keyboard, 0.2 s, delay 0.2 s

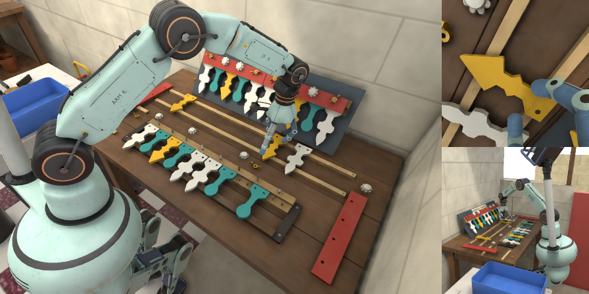R 180 621 647, -5 100 -7, 59 9 80, 85, tips 0 -95 140, 24 14 146, -25 14 146. Base. Camera 676, -1 71 70, 100 2 0

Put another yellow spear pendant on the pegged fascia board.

> a1 f8 s1
